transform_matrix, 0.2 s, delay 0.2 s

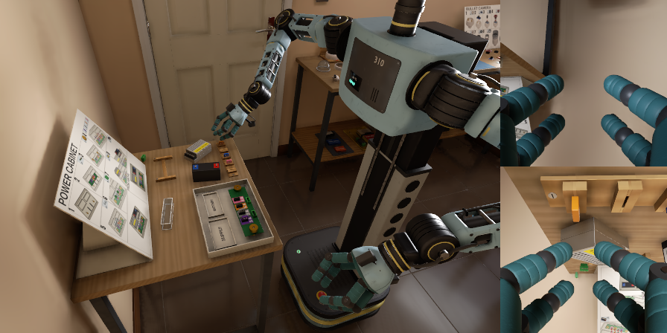R 470 -329 72, 74 0 -67, 1 100 1, 16, tips 18 -16 131, 19 16 131, -19 16 131, -19 -16 131. L 422 410 152, 76 -13 -64, 17 98 0, 30, tips 19 23 131, 19 -23 131, -19 -24 131, -19 23 131. Base. Camera 678 656 733, -25 -73 -64, -95 31 2
right matrix: -0.670 0.005 0.742 0.470 0.010 1.000 0.002 -0.329 -0.742 0.009 -0.670 0.072; gripper: 0.016; thumb: 0.018 -0.016 0.131; index: 0.019 0.016 0.131; middle: -0.019 0.016 0.131; ring: -0.019 -0.016 0.131
left matrix: -0.632 0.173 0.756 0.422 0.113 0.985 -0.131 0.410 -0.767 0.003 -0.642 0.152; gripper: 0.030; thumb: 0.019 0.023 0.131; index: 0.019 -0.023 0.131; middle: -0.019 -0.024 0.131; ring: -0.019 0.023 0.131
base: 0.000 0.000 0.000

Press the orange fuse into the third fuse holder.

right matrix: -0.671 0.007 0.741 0.469 0.010 1.000 -0.001 -0.337 -0.741 0.007 -0.671 0.057; thumb: 0.018 -0.016 0.130
left matrix: -0.633 0.173 0.755 0.423 0.112 0.985 -0.131 0.411 -0.766 0.002 -0.643 0.152
